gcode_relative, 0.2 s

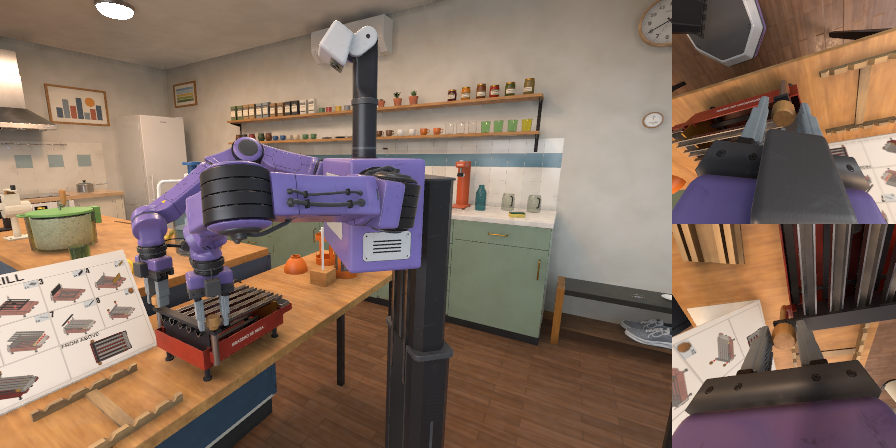R 591 -93 162, 0 -1 -100, -73 69 0, 36. L 429 65 161, 0 0 -100, 95 30 0, 42. Base. Camera 295 850 540, -19 -96 -20, -98 20 -1

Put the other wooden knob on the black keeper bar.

T1 G91 G1 X-0.2 Y-0.6 Z-0.1 A0.0 B-0.1 C23.8 S42.3
T2 G91 G1 X0.0 Y0.0 Z-1.0 A0.0 B0.0 C23.7 S42.3
